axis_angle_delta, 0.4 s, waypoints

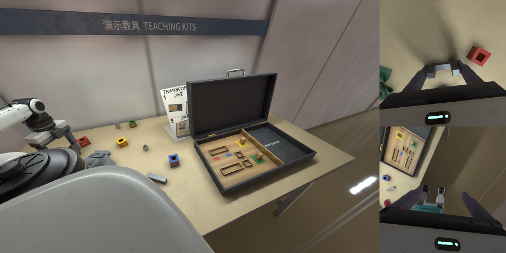R 426 -111 1235, 0 0 -100, 0 -100 0, 128. L -37 755 830, 0 0 -100, 70 71 0, 91. Base. Head 49 36. Camera 128 66 1295, 54 61 -58, 75 -66 0

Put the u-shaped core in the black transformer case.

right position: 0.0 0.0 0.0
left position: 0.1 -0.1 1.0; gripper: 7.8
